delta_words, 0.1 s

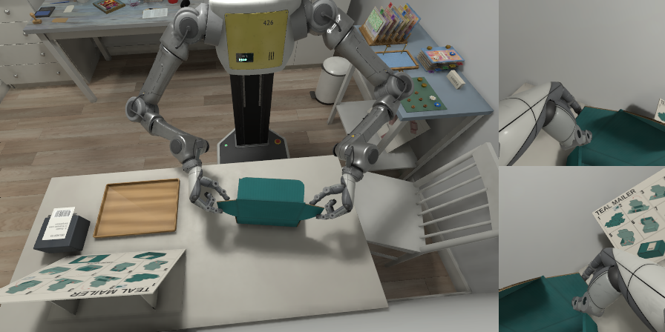R -97 709 285, 83 42 -37, -41 0 -91, 17, tips 15 28 134, 16 74 136, 7 47 80, -11 43 71. L 207 710 266, -87 44 -25, -28 -1 96, 16, tips 15 -28 135, 17 -74 136, 7 -47 80, -11 -44 71. Base. Camera 873, -1 86 52, 100 1 0

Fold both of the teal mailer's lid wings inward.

R right 0 close 2t500501500i500497500m500500500r500500499 L right 0 tipaway 0 close 3t501497500i500502500m500501500r500500500 B500500500
